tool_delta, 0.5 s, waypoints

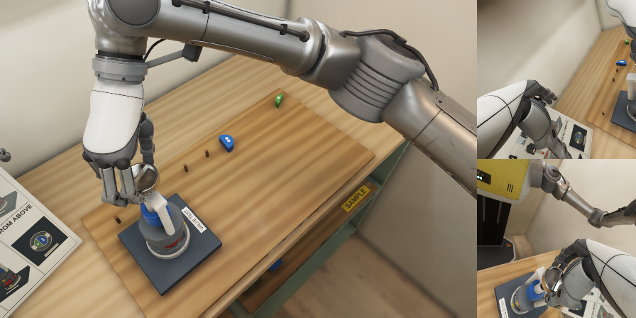R -154 415 275, -1 100 0, -23 0 -97, 49, tips 13 17 134, 26 83 135, 7 83 136, -11 43 71. L -363 400 246, 0 100 0, 19 0 -98, 104, tips 9 10 133, 25 -112 135, 6 -113 135, -11 -113 131. Base. Camera 1491, -2 80 59, 100 2 0

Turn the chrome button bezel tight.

R501500500500501538486t500503499i500500500m500499500r500500498 L500500500500500499500 B500500500
